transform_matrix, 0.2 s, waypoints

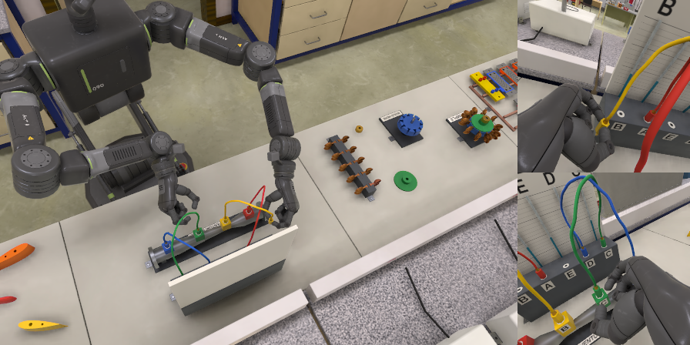R 583 -20 122, 66 37 -65, 51 -86 3, 13, tips 17 27 106, 17 67 107, 6 44 74, -10 40 66, -21 39 59. L 730 139 118, 11 -79 -60, -99 -14 0, 2, tips 17 -35 105, 18 -59 108, 6 -45 62, -10 -43 56, -22 -42 51. Base. Camera 1005 -205 1120, -36 36 -86, 62 78 7
right matrix: 0.550 0.510 0.662 0.583 0.349 -0.860 0.372 -0.020 0.759 0.026 -0.651 0.122; gripper: 0.013; thumb: 0.017 0.027 0.106; index: 0.017 0.067 0.107; middle: 0.006 0.044 0.074; ring: -0.010 0.040 0.066; little: -0.021 0.039 0.059
left matrix: 0.087 -0.990 0.111 0.730 -0.592 -0.141 -0.793 0.139 0.801 0.003 -0.599 0.118; gripper: 0.002; thumb: 0.017 -0.035 0.105; index: 0.018 -0.059 0.108; middle: 0.006 -0.045 0.062; ring: -0.010 -0.043 0.056; little: -0.022 -0.042 0.051
base: 0.000 0.000 0.000

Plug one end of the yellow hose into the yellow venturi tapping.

right matrix: 0.566 0.578 0.588 0.587 0.420 -0.816 0.398 -0.032 0.709 0.022 -0.705 0.122; gripper: 0.014; index: 0.018 0.068 0.107; middle: 0.006 0.044 0.073; little: -0.021 0.039 0.060
left matrix: 0.087 -0.989 0.121 0.750 -0.583 -0.150 -0.798 0.117 0.808 -0.001 -0.590 0.127; gripper: 0.000; thumb: 0.019 -0.041 0.102; index: 0.019 -0.053 0.105; middle: 0.006 -0.044 0.063; ring: -0.010 -0.044 0.055
